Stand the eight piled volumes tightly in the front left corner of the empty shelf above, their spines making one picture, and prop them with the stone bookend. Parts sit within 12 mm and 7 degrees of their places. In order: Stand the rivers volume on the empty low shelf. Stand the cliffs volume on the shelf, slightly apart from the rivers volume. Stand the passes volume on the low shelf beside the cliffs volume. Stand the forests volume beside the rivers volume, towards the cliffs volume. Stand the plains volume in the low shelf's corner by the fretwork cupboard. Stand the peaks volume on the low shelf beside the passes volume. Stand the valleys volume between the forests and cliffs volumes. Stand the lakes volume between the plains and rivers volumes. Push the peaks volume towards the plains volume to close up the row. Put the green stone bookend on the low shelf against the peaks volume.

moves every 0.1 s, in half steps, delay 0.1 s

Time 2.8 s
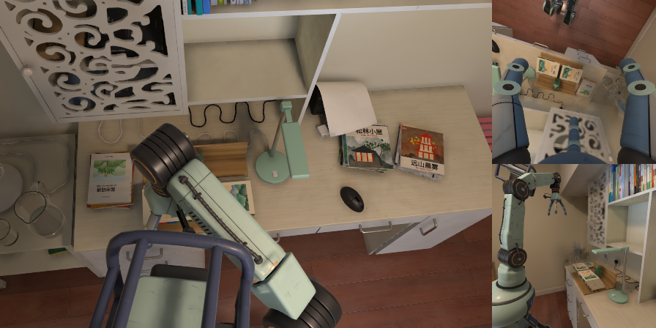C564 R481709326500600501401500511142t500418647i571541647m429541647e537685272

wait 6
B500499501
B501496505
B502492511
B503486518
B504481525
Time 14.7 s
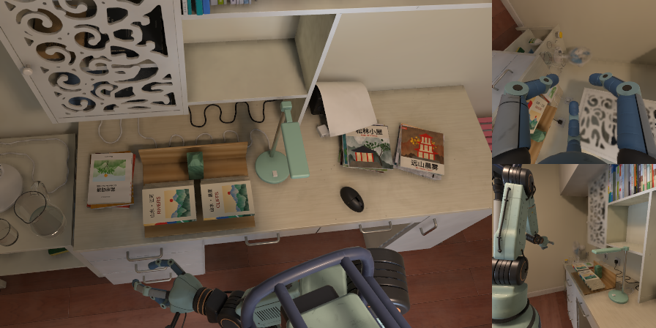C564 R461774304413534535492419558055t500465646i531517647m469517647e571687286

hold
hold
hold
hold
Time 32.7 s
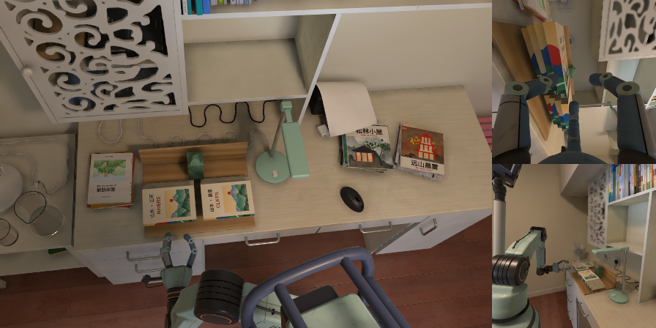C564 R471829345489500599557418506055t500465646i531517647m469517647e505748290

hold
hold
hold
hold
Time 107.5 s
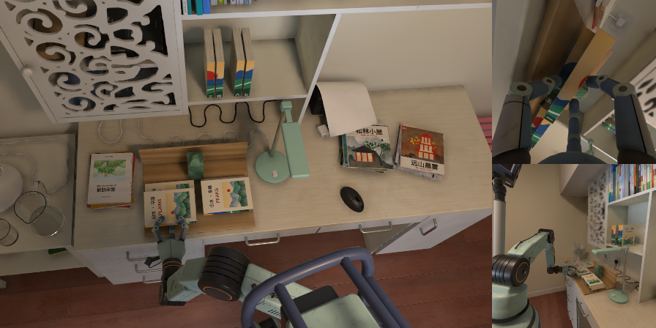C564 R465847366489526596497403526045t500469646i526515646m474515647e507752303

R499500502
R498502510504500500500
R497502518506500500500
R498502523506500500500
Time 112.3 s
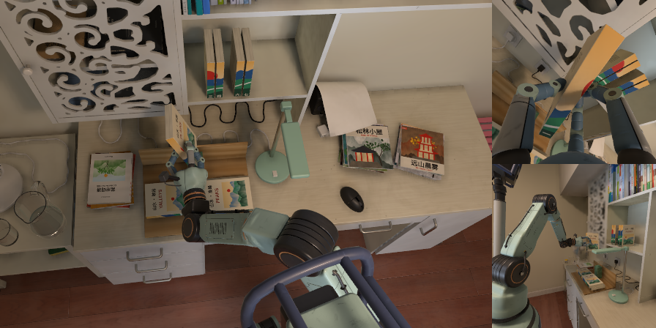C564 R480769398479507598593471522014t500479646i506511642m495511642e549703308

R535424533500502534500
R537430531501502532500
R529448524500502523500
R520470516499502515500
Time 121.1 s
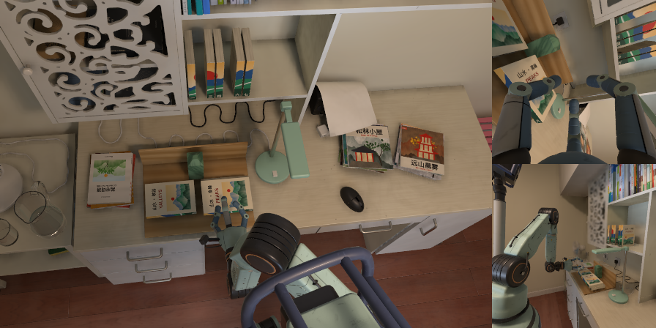C564 R511819366482514597570432523045t500469647i526515646m474515646e525726313

R518582464500490477500
R520578471502492479500
R513558482501494485500
R506540490499496491500
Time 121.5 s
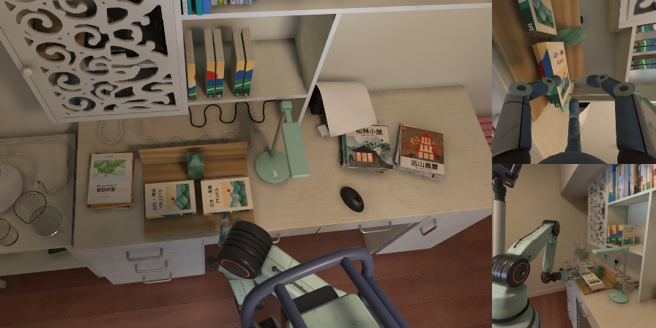C564 R514836358478516596556421526045t500469647i526515646m474515646e516743314

R501518496
hold
hold
hold
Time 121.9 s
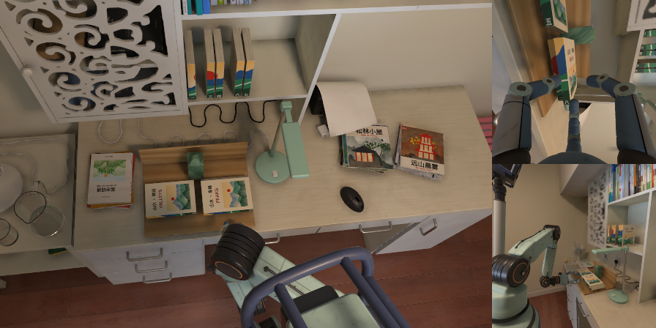C564 R515839358477517596554420527045t500469647i526515646m474515646e515745314

hold
R500500500501500498500
hold
R501502503499500497500
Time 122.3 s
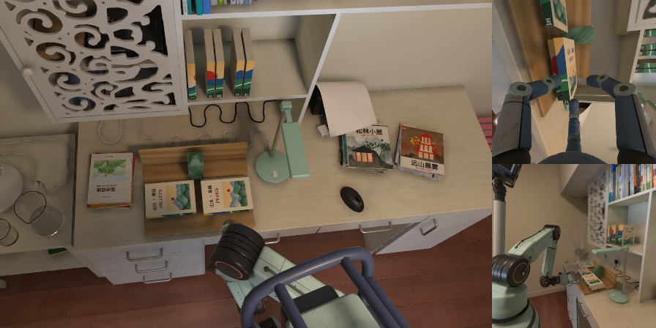C564 R515839358477517596553420527045t500469647i526515646m474515646e515745314

R500504506500500494500
R499506513501500485500
R498510516500500477500
R497512518501498470500
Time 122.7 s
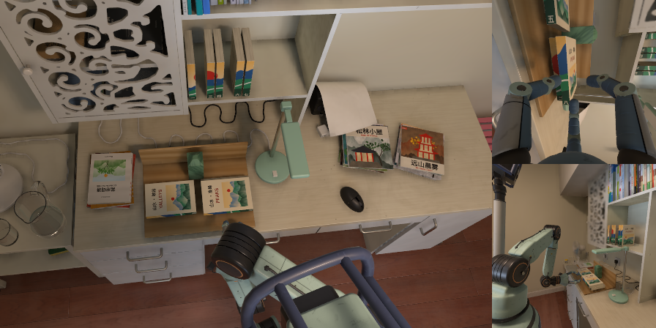C564 R515841360479518596547416527045t500469647i526515646m474515646e516745316

R498514521501498468500
R498514523499500468500
R498514521499500468500
R498514521501498468500
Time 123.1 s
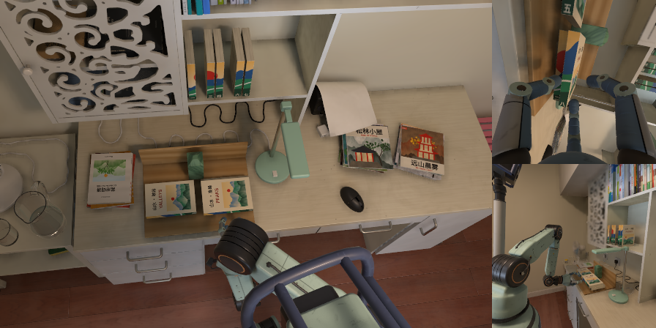C564 R514844364483523596526407527045t500469647i526515646m474515646e517745318

R498514521502498467500
R498512521501500470500
R498510521500500472500
R496506526499500480500
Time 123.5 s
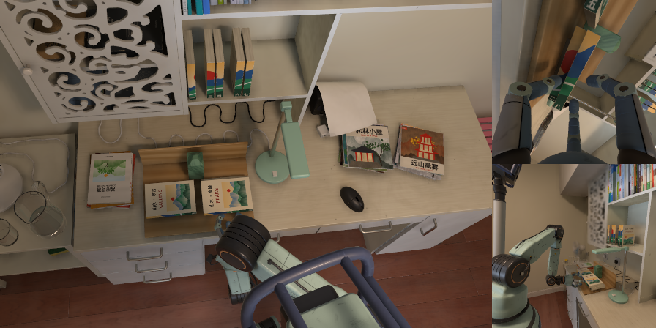C564 R514846368487525596505403525045t500469647i526515646m474515646e518745320

R496504533t500502500i498499500m501499500
R495504535t500503499i497498499m503498499
R497502531t500501500i499499500m501500500
R498500521t500504499i496497499m505497499
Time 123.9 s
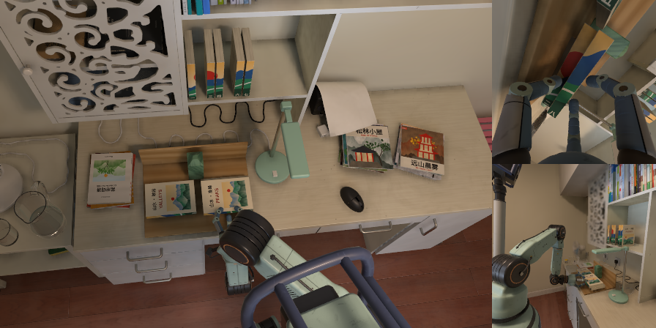C564 R513847376490526596497403526041t500471646i525514646m475514646e521745324

Rt500500501i500500501m500500501
Rt500502499i497498499m503498499
Rt500501501i499500501m501500501
Rt500503499i496498499m504497499
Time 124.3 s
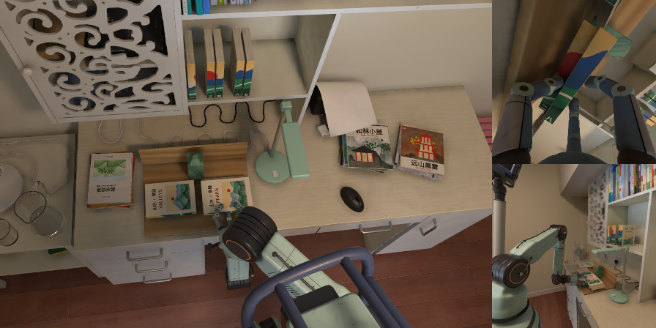C564 R513847377489526596497403526037t500473646i523513646m477513646e522745325

Rt500512496i485492494m515491494
Rt500522491i474485485m526485485
Rt500520491
R501502492t500514494i489490494m511490493
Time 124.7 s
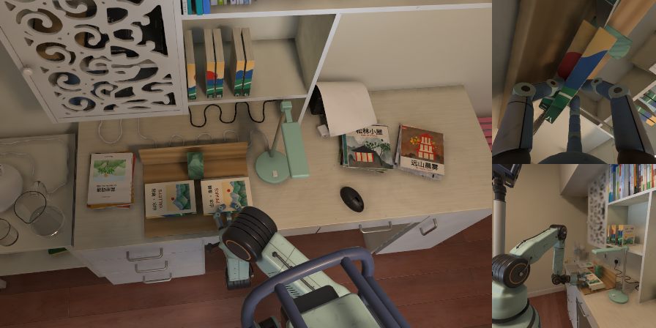C564 R513847377489526596497403526018t500476646i509511641m491511642e522745325

R501500481t500511495i499493499m501493498
R502500473t500508497i503495501m497495500
R503500471t500507497i504499501m497498501
R503500480t500505498i506500502m495499502
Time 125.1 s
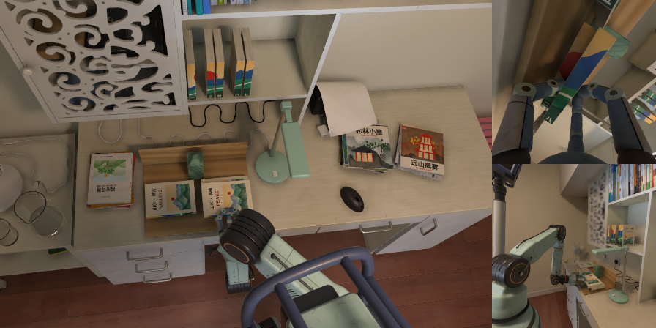C564 R514847373489526596497403526017t500476646i507511641m493511641e519746322

Rt500499500i511503504m489503504
Rt500494501i516506505m484506505
Rt500493501i515505504m484506504
Rt500494501i512503502m488503502
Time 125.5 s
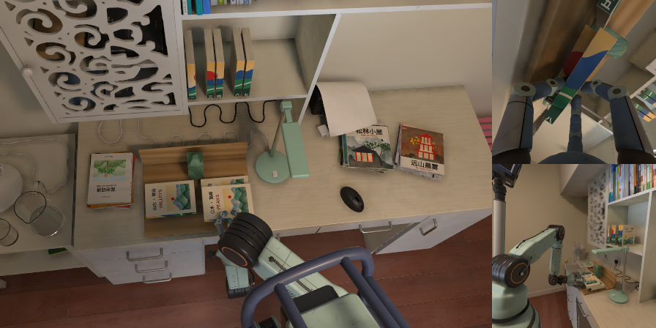C564 R514847371489526596497403526028t500474646i516513644m484513644e519746321

Rt500497500i506500501m494500501
hold
hold
R500502506503500499500
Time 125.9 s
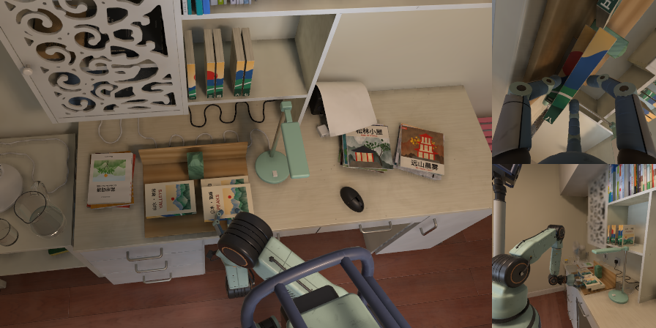C564 R514847371489526596497403526046t500469646i527516647m473516647e519745321

R498502516504500500500
R496502522506500500500
R497500525508500501500
R498500516
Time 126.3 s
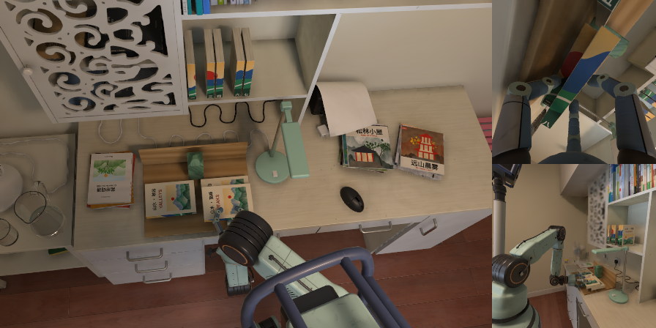C564 R513847375490522597497403522046t500469646i527516647m473515647e520748324

hold
Rt500508500i493496500m508496500
Rt500511500i489494500m511494500
Rt500512500i489494500m511494500
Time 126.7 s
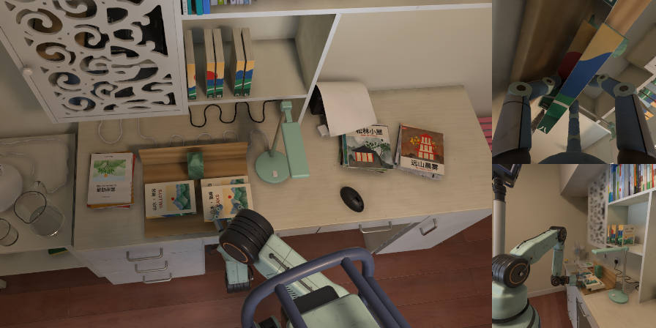C564 R513847376489521597497402521040t500472646i525514647m476514647e520748324

Rt500509500i490494499m510494499
Rt500507496i492494495m508494495
Rt500518490i481486486m519486486
Rt500528482i472480476m528481476
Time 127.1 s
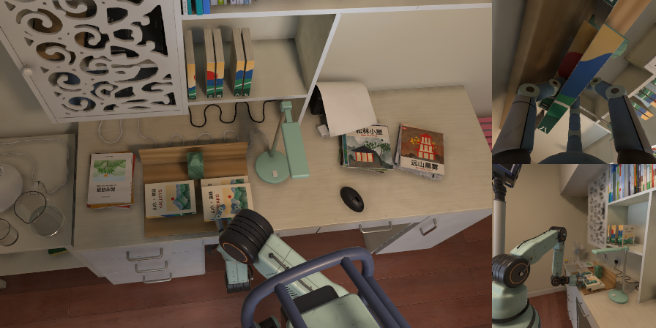C564 R513847377489521597497402521024t500477647i515511646m485511646e520749324

Rt500529483i477481480m524481480
Rt500531482i485480487m516480486
Rt500530483i487480488m514479487
Ri488479488m513479487
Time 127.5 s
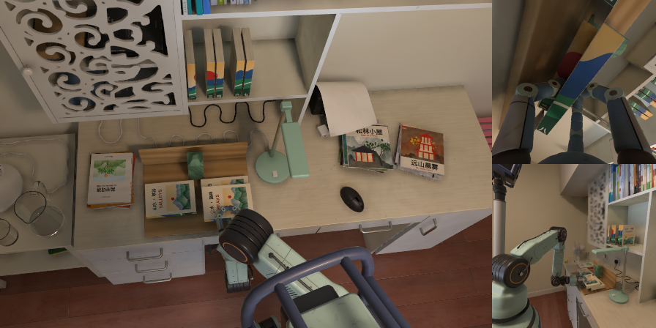C564 R513847377489520597497402520015t500477646i506510641m494510641e520749325

hold
Ri489478488m512478487
hold
Rt500530482i490478488m510477487
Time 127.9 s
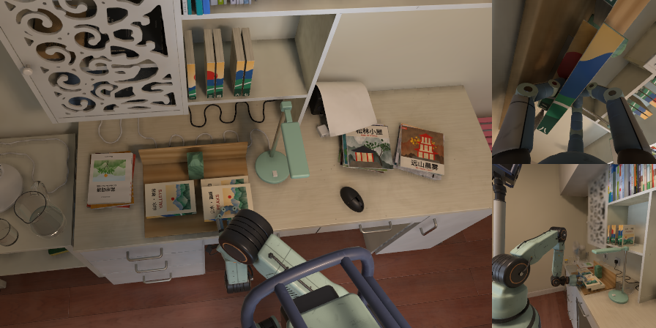C564 R513847377489520597497402520014t500477646i506510642m494510642e520749324

R500502500
Rt500531482i492477489m509477488
hold
Rt500531481i493477489m508476488
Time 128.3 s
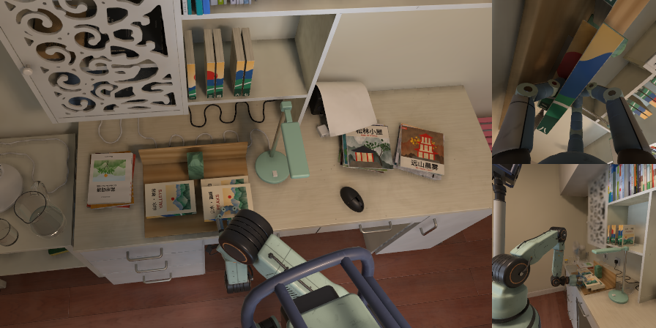C564 R513847377489520597497402520014t500477646i506510642m494510642e520749324

Ri494476490m507476489
R500496500
R501482498t500532481i496476491m505475490
R501462496
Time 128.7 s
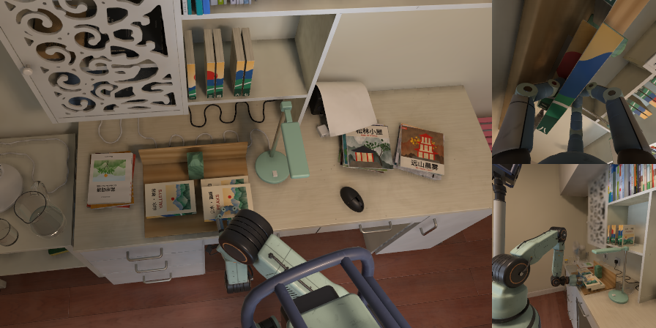C564 R513847377489520597497402520014t500476647i506509642m494509642e520749324

R503440499499500502500t500533480i497477491m504476490
R504426506500500511500
R510424514500502523500
R513426522498502533500
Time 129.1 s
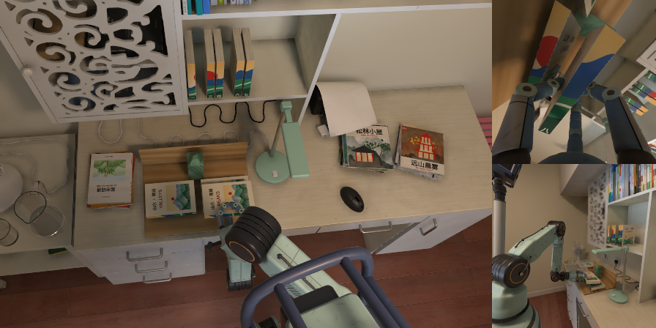C564 R514836376488521597500402521013t500476646i507508643m494508643e524737322

R513426527499502536500
R515424529499504536500
R515426529499504536500
R514426531500502539500
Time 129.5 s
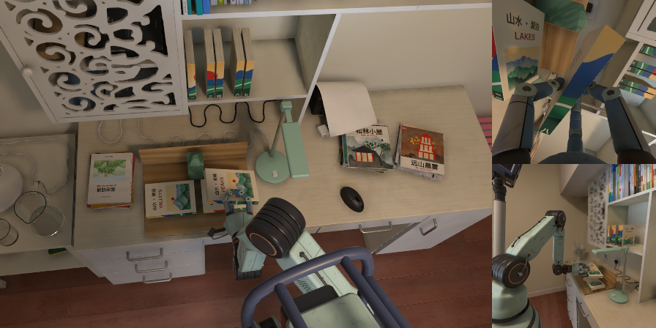C564 R517818383485519597529407522013t500476646i507508643m494508643e538719321

R514426531500502539500
R515428529499502536500
R514426531501502537500
R514426531501504537500
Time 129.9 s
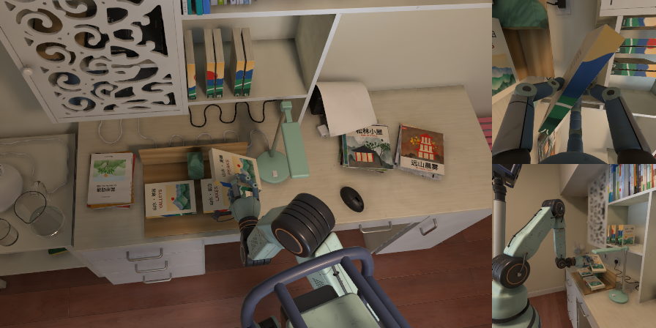C564 R520802389482515597554419523013t500476646i507508643m494508643e551707318

R515428529498504538500
R515432527499502536500t500530484i479484480m521484480
R515434527501502537500
R515434527500502539500
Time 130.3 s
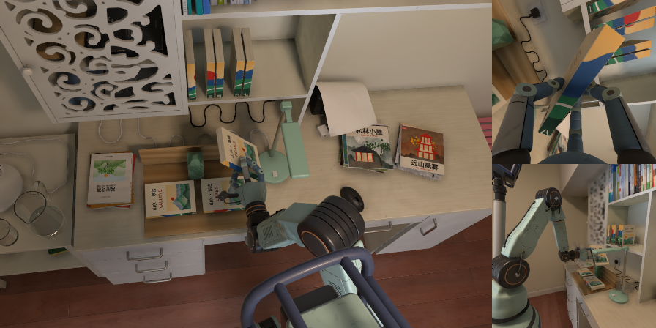C564 R523787396480511597574437522013t500477646i506509643m495509643e561699313

R516438525498502538500m519483481
R517442524499502536500i481483481
R516442525501502537500
R518442526499504536500
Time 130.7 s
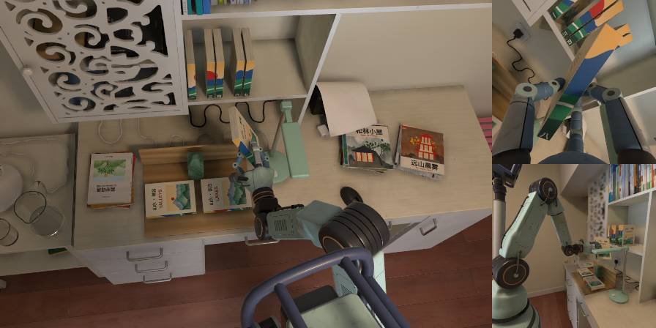C564 R527773401479506598589461522013t500477646i506509642m495509642e569694308

R523432530500504534500
R530424533500502534500
R537424533501502532500
R534438530500502528500
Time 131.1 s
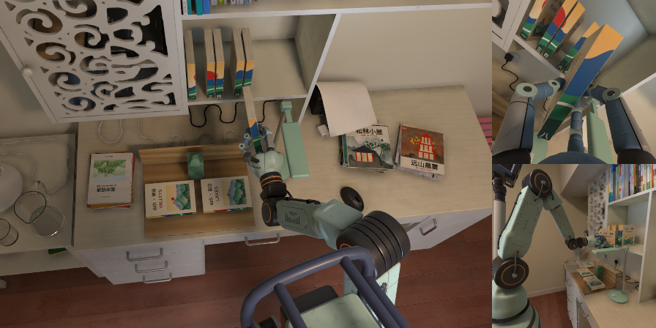C564 R532759408480502598597485520013t500477646i505509642m495509642e577690301

R524458520500502522500
R514476509
R505490504500500504500
hold
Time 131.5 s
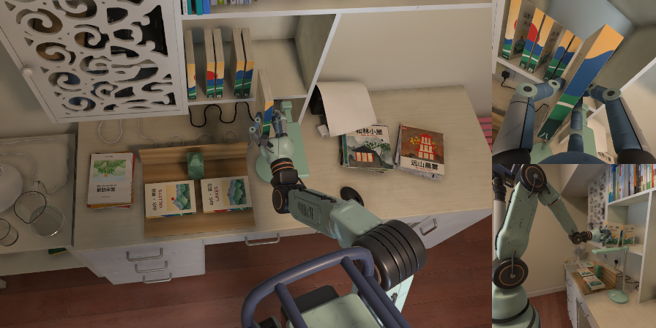C564 R537751412481500598598497519013t500478646i505510642m495510642e579688298

hold
hold
hold
hold
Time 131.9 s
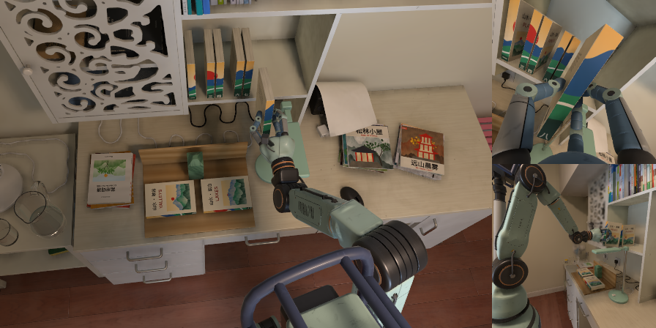C564 R537751412480500598598498520013t500478646i505510642m495510642e579688299

hold
R498500510
R496500522
R494500532501502503500
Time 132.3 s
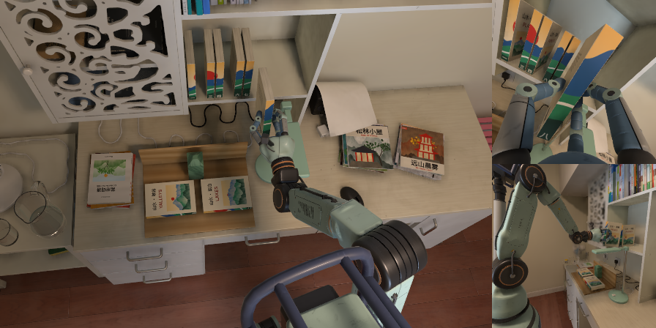C564 R537751413481500598598498519013t500478646i505510642m495510642e578689300

R493500540
R492500548
R493498557
R492498565
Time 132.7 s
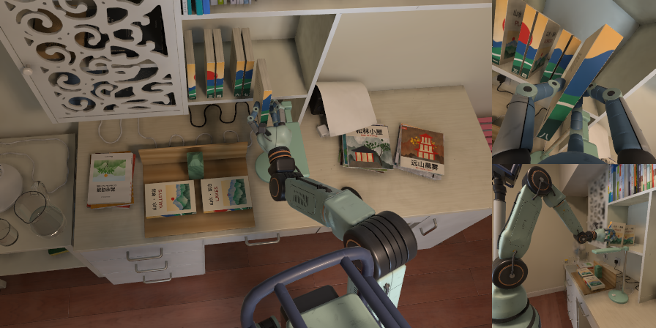C564 R535751423481500598598499519013t500478646i505510642m495510642e576692307

R490500571
R490502571
R493504564
R495510541
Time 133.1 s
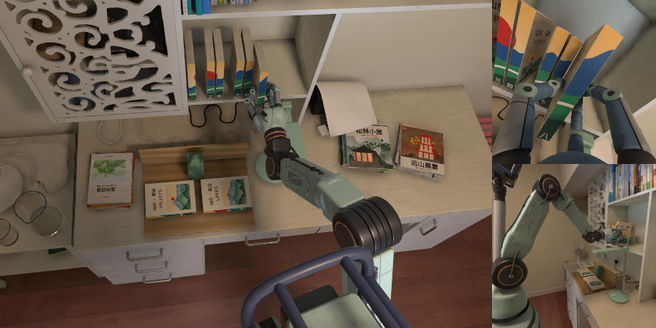C564 R533751436481500598598499519013t500478646i505510642m495510642e573696315

R496518516t500527486i482483483m518483483
R499522504500498500500t500525488i485485486m515485486
R500522500500496500500t500518492i489490491m512489491
R502516501500496500500t500506497i496496497m504496497
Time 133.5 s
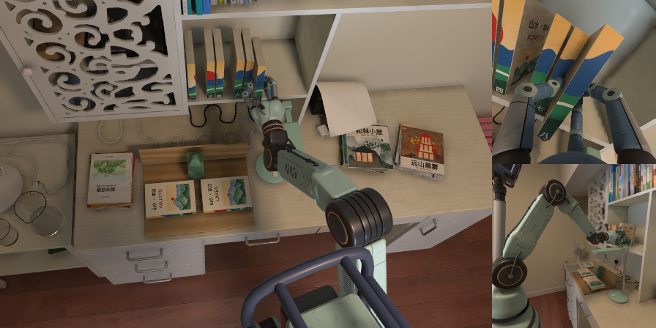C564 R533755442480500598598499520014t500478646i506510642m495510642e571700320

Rt500499500i501500500m499500500
Rt500497500i502501500m497501500
Rt500495500i504502500m496502500
Rt500491500i514505502m486505502
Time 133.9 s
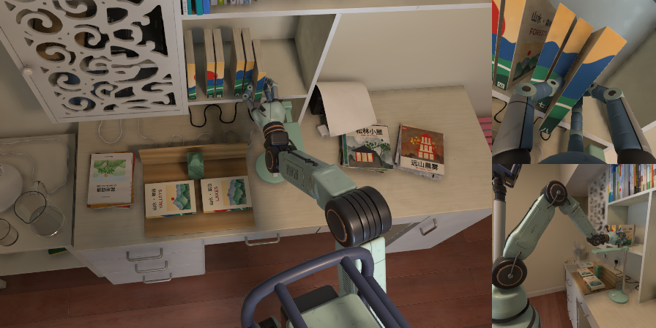C564 R533757442479500598598499521018t500475646i507511643m493511643e571700321

Rt500491500i517505503m484504503
Rt500497500i515503503m486503503
Rt500502500i509501502m491502502
hold
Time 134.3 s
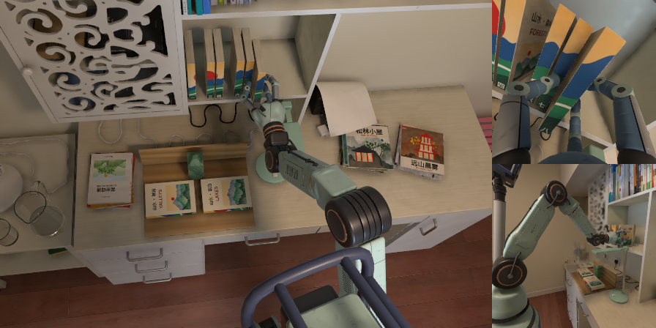C564 R533757442479500598598499521042t500467646i523515645m478515645e571700321

R499500497i502500501
R501500485
R504500472
R506500455
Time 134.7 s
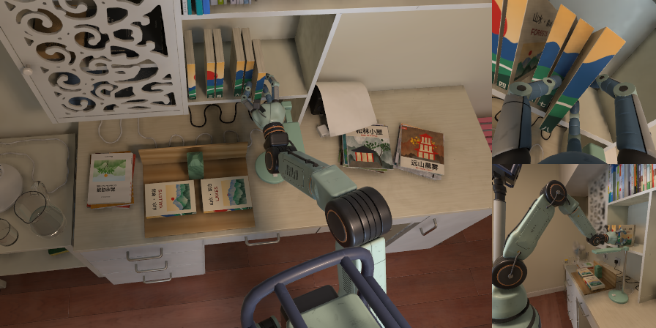C564 R533757441479500598598499521044t500470646i526515646m475516646e572700320

R506500445500502500500
R509496454496506500500
R511496472494512500500m499500500
R513496488492516499500
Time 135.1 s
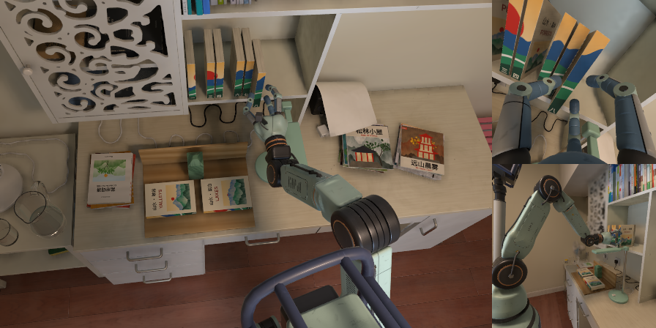C564 R535756430482502598598499518044t500470646i526515646m475516646e573695312

R514494497489518500500
R515494501487520499500
R514494503487520499500
R509494510489516500500
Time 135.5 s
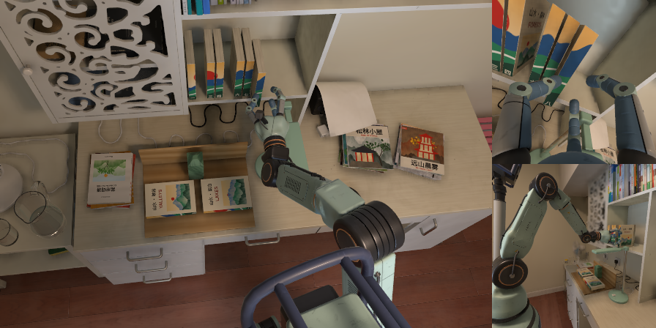C564 R538755429496509599600500504045t500470646i526515646m474516646e573694310

R505498515494510500500
R501498524498506499500
R499500532
R497502537
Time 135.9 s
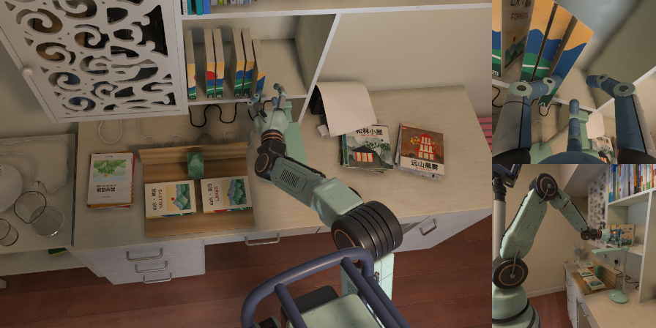C564 R539755433502513599600500498044t500470646i526515646m474516646e572695312

R496500537t500499501
R497500531
R496500526
R498500516
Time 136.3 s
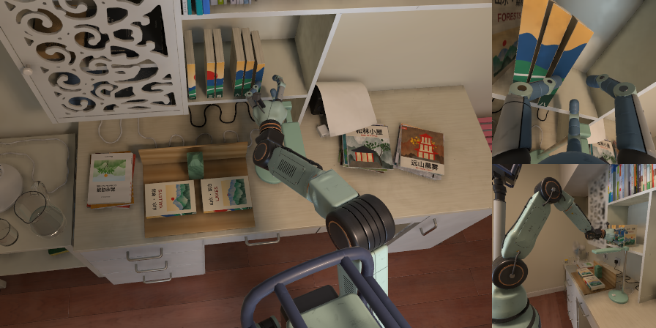C564 R539755440503513599600500497044t500470646i526515646m474516646e571697315

hold
Rt500498500
hold
Rt500499500
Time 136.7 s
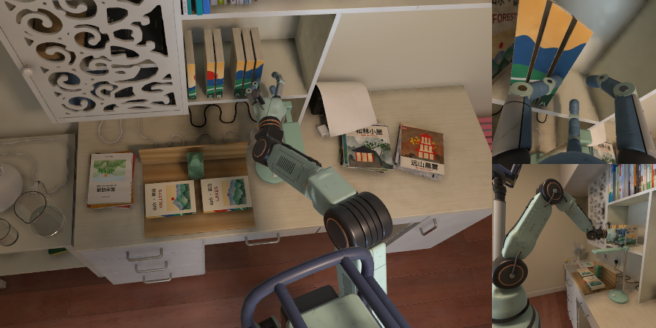C564 R538755442502513599600500498045t500470647i526515646m474516646e570698317

Rt500501500
R499500497
R501500485
R503500469
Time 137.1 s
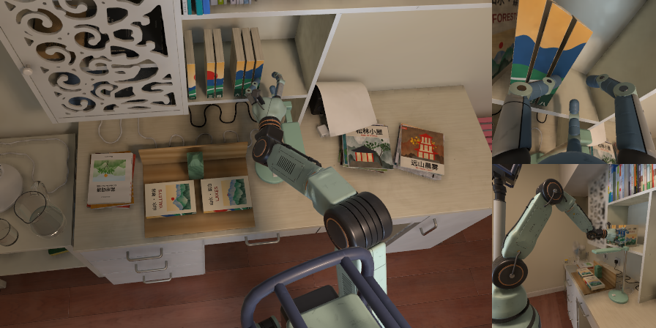C564 R538755441503513599600500497045t500470647i526515646m474516646e570697316

R501500441
R495506419498500499500t500505500i496498500m503498500
R472516416495498496500
R445530425493494491500t500505500i496498500m503498500
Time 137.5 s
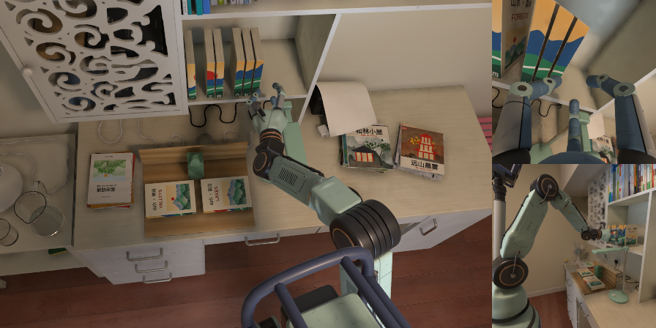C564 R538756427502514599600499498041t500472647i525514646m475515646e572693308

R428540436492492488500t500504500i496498500m503498500
R422544440490494488500m503498500
R423548443490494488500t500501500i499499500m500499500
R426550442492492488500t500505498i495497498m505497498
